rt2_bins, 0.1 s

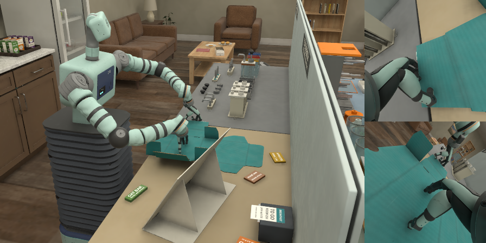R 505 -11 13, 1 4 -100, 1 100 4, 81, tips 12 -10 102, 18 81 106, 4 89 105. L 481 288 6, -27 -15 -95, -83 -47 31, 29, tips 12 -11 91, 13 -68 91, 5 -37 63. Base. Camera 908 -1549 878, -23 88 -41, 97 25 -1

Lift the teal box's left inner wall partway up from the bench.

0 128 128 128 128 128 128 41 128 128 128 128 128 128 128 128 128 128 128 131 116 129 128 164 128 128 128 128 128 128 128 128 128 128 128 128
